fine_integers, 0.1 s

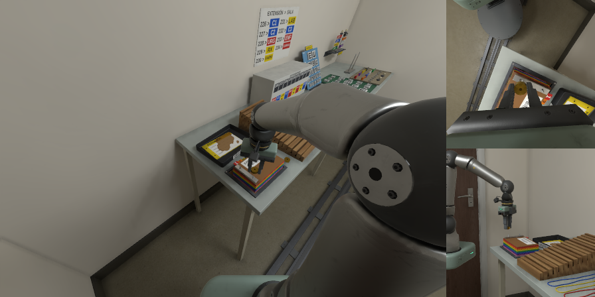R 421 33 122, 0 0 -100, 28 96 0, 25. Base. Head 0 42. Camera 16 150 588, 74 0 -67, 0 -100 0
42060,3314,12225,-4488,-31067,2,2514,0,0,0,-11,7317

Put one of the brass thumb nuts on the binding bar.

42159,3214,11625,-4512,-31066,2,13,-6,6,0,-9,7321
